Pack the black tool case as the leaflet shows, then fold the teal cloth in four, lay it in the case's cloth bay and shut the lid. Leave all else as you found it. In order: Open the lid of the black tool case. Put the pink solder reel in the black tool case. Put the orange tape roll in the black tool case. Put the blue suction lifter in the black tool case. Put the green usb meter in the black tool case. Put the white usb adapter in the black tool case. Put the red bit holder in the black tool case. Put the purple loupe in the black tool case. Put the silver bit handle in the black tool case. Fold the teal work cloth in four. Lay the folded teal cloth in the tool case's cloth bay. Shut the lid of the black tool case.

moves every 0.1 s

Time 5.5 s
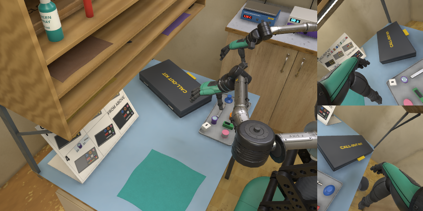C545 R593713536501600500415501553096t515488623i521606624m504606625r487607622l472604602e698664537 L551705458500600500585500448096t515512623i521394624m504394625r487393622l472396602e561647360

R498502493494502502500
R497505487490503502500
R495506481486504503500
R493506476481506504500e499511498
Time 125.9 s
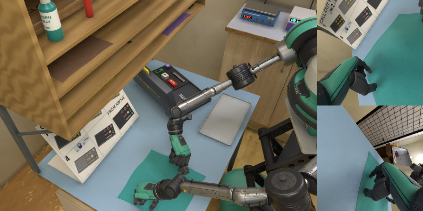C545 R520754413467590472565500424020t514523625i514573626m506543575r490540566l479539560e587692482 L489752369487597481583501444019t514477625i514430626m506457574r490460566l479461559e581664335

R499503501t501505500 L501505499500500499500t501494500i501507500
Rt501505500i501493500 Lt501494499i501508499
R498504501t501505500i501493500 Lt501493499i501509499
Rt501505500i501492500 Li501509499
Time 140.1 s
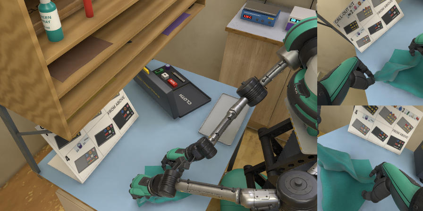C545 R514754404487598482420500560031t517515624i515578626m506544575r490540566l478539559e596696463 L489731368501600500584499446000t514463625i517449625m506455563r490457556l478458551e584658330

R500503500t498505500i500495500
Rt499505500i500494500
Ri500494500
Rt499505500i500494500
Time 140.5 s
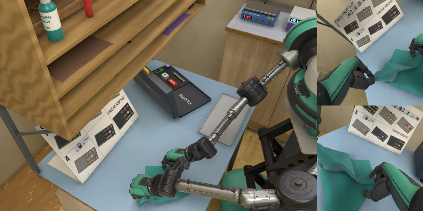C545 R514754403487598482420501560024t516520625i515574626m506544575r490540566l478539559e596696462 L489731368501600500584499446000t514463625i517449625m506455563r490457556l478458551e584658330

Rt499505500i500493500
Rt499505500i500493500
Rt500506499i501492499
R501503501t500506499i501491499
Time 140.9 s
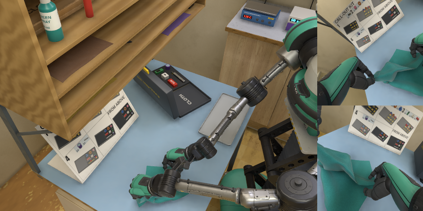C545 R514754403487598482420501560017t515524625i515568626m506544575r490540566l478539559e596696462 L489731368501600500584499446000t514463625i517449625m506455563r490457556l478458551e584658330

Rt500505500
Ri500495500
R501503500t499504500i500495500
Rt499505500i500495500
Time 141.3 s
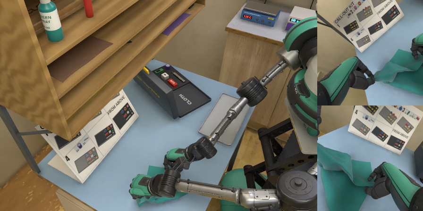C545 R515754403488598482420501560009t515528625i516561626m506544575r490540566l478539559e596696462 L489731368501600500584499446000t514463625i517449625m506455563r490457556l478458551e584658330

Rt500505500i501494500
Rt500506500i501494500
Rt500507500i501494500
R499504502t500508499i501494499
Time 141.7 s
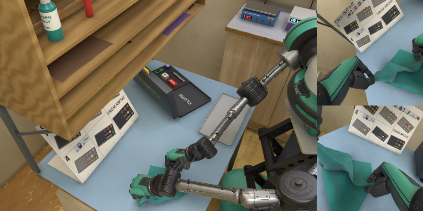C545 R515754403488597481420501560003t515532625i516555626m506544575r490540566l478539559e596696462 L489731368501600500584499446000t514463625i517449625m506455563r490457556l478458551e584658330

Rt500502499i501493498
Rt500507498
R500503502t500514496i501489496m500500498r500500498l501501499
R500503502t501522493i503483493m500500497r500500497l501500497
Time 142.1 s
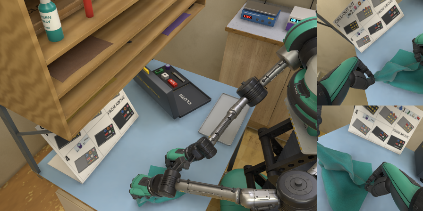C545 R515754403488597481420501560000t516535625i517550625m506544573r490540565l479539559e596696462 L489731368501600500584499446000t514463625i517449625m506455563r490457556l478458551e584658330

Rt502523491i504481491m500500497r500500497l501500497
Ri504481491m500500497r500500497
Rt502522492m500500497r500500497l501500498
Rm500500497r500500497l500500498
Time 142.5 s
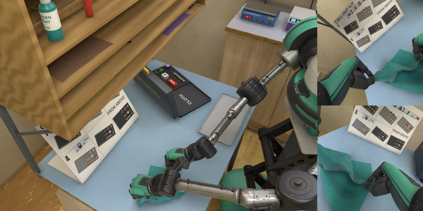C545 R514754403487597482420501560000t515536625i517550625m507544569r490540561l479539555e596696463 L489731368501600500584499446000t514463625i517449625m506455563r490457556l478458551e584658330

Rm500500497r500500497l500500498
Rm500500497r500501497l500501498
Rm500500497l500501498
Rm500500497r500501498l500501498
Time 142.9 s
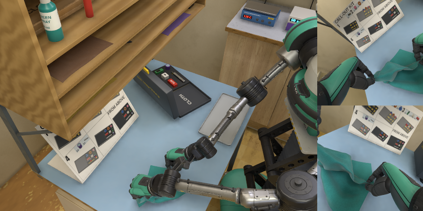C545 R514754403487597482420501560000t515536625i517550625m507544566r490541558l479540553e596696463 L489731368501600500584499446000t514463625i517449625m506455563r490457556l478458551e584658330

Rm500500497
Rm500501498r500501499l500501499
R501497502 L499497500
R501489503500499500500m500501499r499501499l500501499e494500512 L499494500
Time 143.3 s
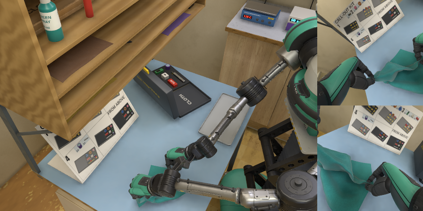C545 R515753404488598482420501560000t515537625i517550625m507545563r490542557l478541551e596696463 L489730368501600500584499446000t514463625i517449625m506455563r490457556l478458551e584658330

R501479504r499501499e489496518 L499490501500501500500
R502471507500499500500r500502499e486491521 L499488501
R503466507e484487522 L498485501501501500500
R503464508500498500500e483484522 L498484501501501499500
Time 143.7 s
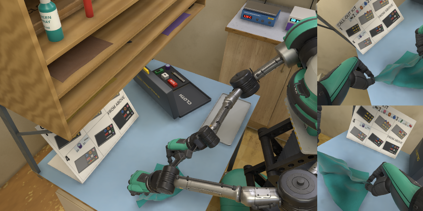C545 R515740406487597481419500559000t515537625i517550625m507545562r490543556l478542551e590693472 L488725369501600501584499445000t514463625i517449625m506455563r490457556l478458551e584656330

R502463508e482481521 L498484500
R502462508501498499500e482477519 L498484501501501499500
R502464507e484475517 L499486501
R502466506e485473515 L499485501501501500500
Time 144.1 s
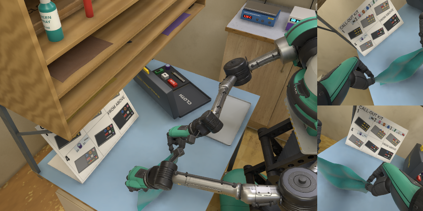C545 R516724410487597482418500557000t515537625i517550625m507545562r490544556l478542551e583684480 L488718369502600502583499444000t514463625i517449625m506455563r490457556l478458551e584654330

R502471506500499500500e488475513 L499487501
R502477505e491479511 L499491500
R501485503500499499500e494485506 L499494500
R500494501 L500498500
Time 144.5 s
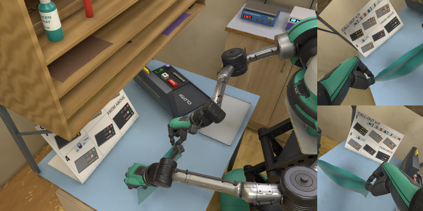C545 R516716411487597482417500556000t515537625i517550625m507545562r490544556l478542551e578675485 L487715369502600502583500444000t514463625i517449625m506455563r490457556l478458551e584653330

hold
L500499500
hold
hold
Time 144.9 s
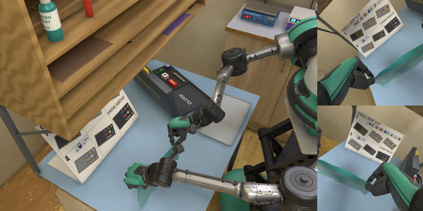C545 R516716411488598482417500556000t515537625i517550625m507545562r490544556l478542551e578674485 L487714369502600502583500444000t514463625i517449625m506455563r490457556l478458551e584653330

hold
hold
hold
hold
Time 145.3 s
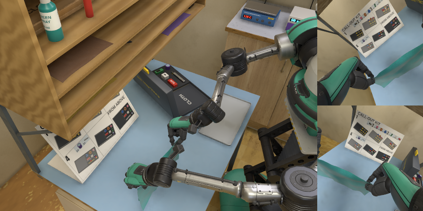C545 R516716411488598482417500556000t515537625i517550625m507545562r490544556l478542551e578674485 L487715369502600502583500444000t514463625i517449625m506455563r490457556l478458551e584653330

hold
hold
hold
hold
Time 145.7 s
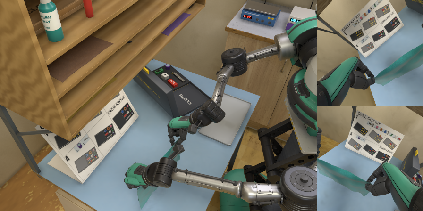C545 R516716411488598482417500556000t515537625i517550625m507545562r490544556l478542551e578674485 L487715369502600502583500444000t514463625i517449625m506455563r490457556l478458551e584653330

hold
hold
hold
hold
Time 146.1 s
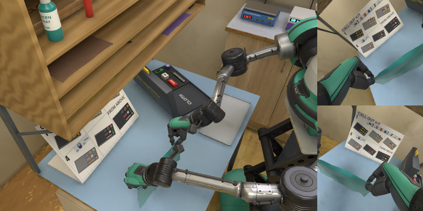C545 R516716411488598482417500556000t515537625i517550625m507545562r490544556l478542551e578674485 L487715369502600502583500444000t514463625i517449625m506455563r490457556l478458551e584653330

hold
hold
hold
hold
